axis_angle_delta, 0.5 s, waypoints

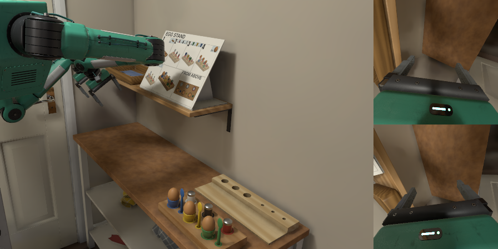R 531 10 302, 52 -15 -84, -80 26 -54, 108. L 584 182 300, 52 -15 -84, -80 25 -55, 108. Base. Camera -479 -1173 741, 76 54 -35, 59 -81 3

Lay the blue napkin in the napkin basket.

done
